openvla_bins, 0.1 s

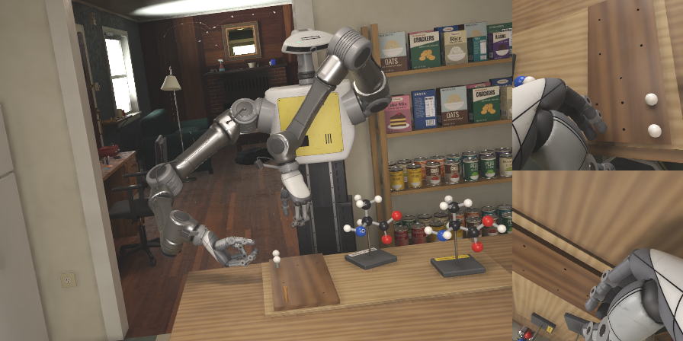R -12 226 1685, 96 -22 -20, 26 95 16, 13, tips 16 36 134, 26 65 135, 7 65 135, -11 43 72. L 108 146 1788, -9 80 59, -56 -53 63, 37, tips 14 -24 134, 26 -77 135, 7 -77 135, -11 -43 71. Base. Camera 648, -12 -97 -19

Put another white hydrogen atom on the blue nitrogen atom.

128 128 128 128 128 128 31 128 128 128 128 128 128 128 128 128 128 128 128 122 134 128 119 140 128 91 128 128 128 128 128 128 128 128 128 128 128 128 128 128 128
